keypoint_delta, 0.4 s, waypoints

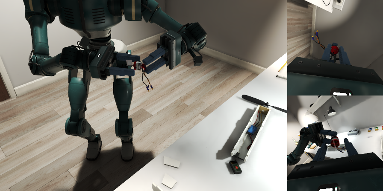R -33 339 617, 97 0 -23, -22 18 -96, 56. L 12 335 609, -76 23 -61, -10 -97 -23, 26. Camera 631, 0 59 81, 100 0 0

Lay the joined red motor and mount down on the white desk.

R470500507501501499501501499 L504504500506527503500477492
